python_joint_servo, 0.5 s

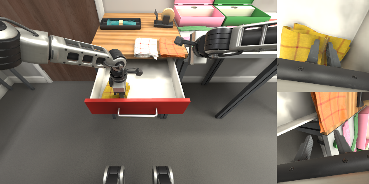R joints 106 46 -123 106 -138 49 -4, 582 -214 854, 74 1 -67, 67 1 74, 51. L joints 88 17 -120 79 -86 60 -27, 474 78 690, 0 0 -100, -100 -1 0, 18. Torso joints 306. Base. Head 0 52. Camera 115 0 1172, 62 0 -79, 0 -100 0
right.servo_j([1.847, 0.800, -2.151, 1.851, -2.416, 0.854, -0.072])
right.gripper.move(0.051)
left.servo_j([1.539, 0.289, -2.088, 1.385, -1.497, 1.049, -0.474])
left.gripper.move(0.018)
torso.move(0.306)
base.move(0.000, 0.000, 0.000)
head.move(0.000, 0.908)

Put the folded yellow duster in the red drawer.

right.servo_j([1.847, 0.799, -2.151, 1.850, -2.414, 0.854, -0.073])
left.servo_j([1.536, 0.292, -2.090, 1.389, -1.502, 1.044, -0.471])
left.gripper.move(0.012)
